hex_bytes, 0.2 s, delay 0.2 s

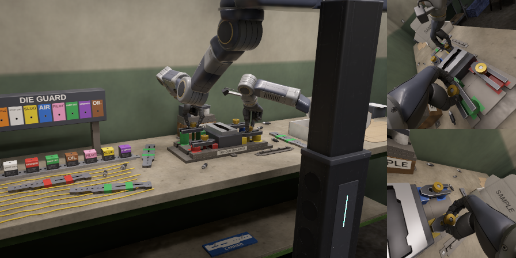R 249 418 1520, 0 100 0, 40 0 91, 22, tips 14 28 124, 25 64 126, 6 66 126, -10 43 56, -22 41 51. L 1 399 1508, 0 100 0, -97 0 -22, 22, tips 16 -28 124, 23 -65 125, 6 -65 125, -10 -43 56, -22 -42 51. Base. Camera 518, 0 27 96, 100 -1 0

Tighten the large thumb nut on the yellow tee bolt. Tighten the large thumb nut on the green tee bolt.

7F97FF7FD800800800EC18008008008008008008008008008008008008008008008047FB7FC800800800EBD800800800800800800800800800800800800800800800800800800
